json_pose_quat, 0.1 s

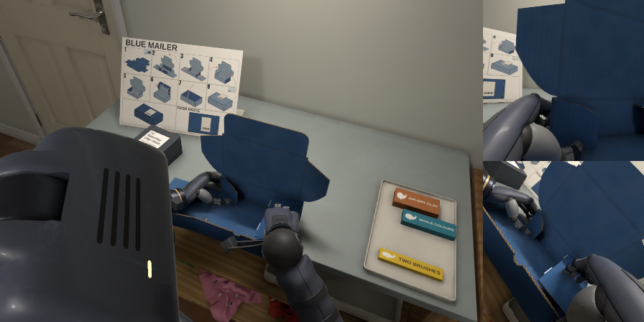R 459 -71 876, 22 -1 -98, 91 36 20, 85, tips 16 0 126, 21 97 126, 4 102 125, -13 99 122, -28 100 105. L 587 112 816, 40 -74 -54, -87 -11 -48, 33, tips 26 -26 123, 20 -76 125, 4 -72 126, -12 -71 122, -26 -73 109. Base. Camera -27 -184 1601, 67 28 -69, 40 -92 1
{"right": {"position": [0.459, -0.071, 0.876], "rotation": [0.096, 0.562, 0.820, 0.057], "gripper": 0.085, "thumb": [0.016, 0.000, 0.126], "index": [0.021, 0.097, 0.126], "middle": [0.004, 0.102, 0.125], "ring": [-0.013, 0.099, 0.122], "little": [-0.028, 0.100, 0.105]}, "left": {"position": [0.587, 0.112, 0.816], "rotation": [0.112, 0.581, -0.657, 0.467], "gripper": 0.033, "thumb": [0.026, -0.026, 0.123], "index": [0.020, -0.076, 0.125], "middle": [0.004, -0.072, 0.126], "ring": [-0.012, -0.071, 0.122], "little": [-0.026, -0.073, 0.109]}, "base": [0.000, 0.000, 0.000]}

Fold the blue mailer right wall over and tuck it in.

{"right": {"position": [0.460, -0.070, 0.874], "rotation": [0.091, 0.562, 0.821, 0.052], "gripper": 0.086, "thumb": [0.015, -0.005, 0.124], "index": [0.020, 0.098, 0.125], "middle": [0.004, 0.097, 0.126], "little": [-0.028, 0.099, 0.105]}, "left": {"position": [0.586, 0.112, 0.803], "rotation": [0.112, 0.584, -0.661, 0.458], "gripper": 0.041, "thumb": [0.015, -0.018, 0.124], "index": [0.021, -0.075, 0.125], "ring": [-0.013, -0.069, 0.122], "little": [-0.028, -0.072, 0.109]}, "base": [0.000, 0.000, -0.001]}
